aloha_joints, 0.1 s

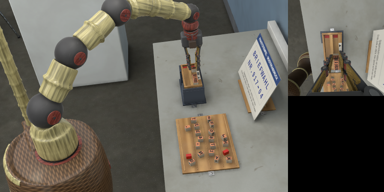R joints -18 45 18 59 0 57 130, 750 234 153, 0 0 -100, 93 -38 0, 21. Torso joints 279. Camera 6 -1232 1385, 24 73 -64, 90 -41 -13
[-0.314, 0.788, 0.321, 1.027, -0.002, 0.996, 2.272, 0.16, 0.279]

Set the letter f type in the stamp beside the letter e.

[-0.314, 0.794, 0.321, 1.024, -0.002, 0.994, 2.272, 0.10, 0.278]
